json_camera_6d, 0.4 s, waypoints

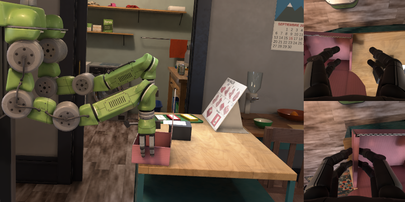R -16 207 1427, 3 96 27, 4 -27 96, 4, tips 18 -9 146, 18 10 146, -18 9 146, -18 -10 146. L -20 81 1647, -1 98 18, 5 -18 98, 72, tips 18 44 147, 18 -44 146, -18 -44 147, -18 44 146. Base. Camera 1364, 6 -98 -18
{"right": {"position": [-0.016, 0.207, 1.427], "rotation": [-0.999, 0.014, 0.050, 0.045, -0.273, 0.961], "gripper": 0.004, "thumb": [0.018, -0.009, 0.146], "index": [0.018, 0.010, 0.146], "middle": [-0.018, 0.009, 0.146], "ring": [-0.018, -0.010, 0.146]}, "left": {"position": [-0.020, 0.081, 1.647], "rotation": [-0.999, -0.020, 0.044, 0.047, -0.179, 0.983], "gripper": 0.072, "thumb": [0.018, 0.044, 0.147], "index": [0.018, -0.044, 0.146], "middle": [-0.018, -0.044, 0.147], "ring": [-0.018, 0.044, 0.146]}, "base": [0.000, 0.000, 0.000]}

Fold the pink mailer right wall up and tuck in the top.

{"right": {"position": [-0.022, 0.208, 1.420], "rotation": [-0.999, 0.029, -0.028, -0.035, -0.282, 0.959], "gripper": 0.000, "thumb": [0.018, 0.008, 0.138], "index": [0.018, -0.014, 0.134], "middle": [-0.018, -0.014, 0.134], "ring": [-0.018, 0.012, 0.134]}, "left": {"position": [-0.030, 0.061, 1.739], "rotation": [-0.993, -0.086, 0.084, 0.099, -0.181, 0.978], "gripper": 0.072, "thumb": [0.018, 0.044, 0.147], "index": [0.018, -0.044, 0.146], "middle": [-0.018, -0.045, 0.147], "ring": [-0.018, 0.044, 0.146]}, "base": [0.000, 0.000, 0.000]}
